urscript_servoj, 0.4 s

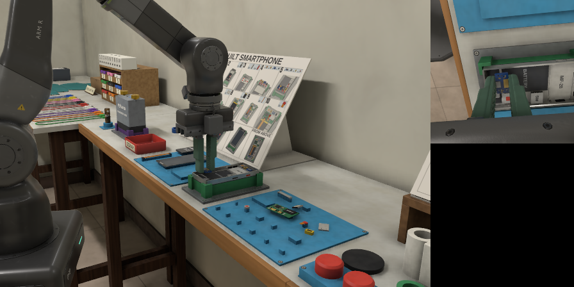R joints -17 23 105 0 52 -96, 439 51 54, 0 0 -100, 92 39 0, 15. Torso joints 345. Camera 340 -779 333, 14 95 -27, 99 -14 0
servoj([-0.3036, 0.4013, 1.8266, 0.0005, 0.9125, -1.6684])
rq_move(219)
set_torso([0.345])

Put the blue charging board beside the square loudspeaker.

servoj([-0.2979, 0.4250, 1.8325, 0.0153, 0.8873, -1.6833])
rq_move(225)
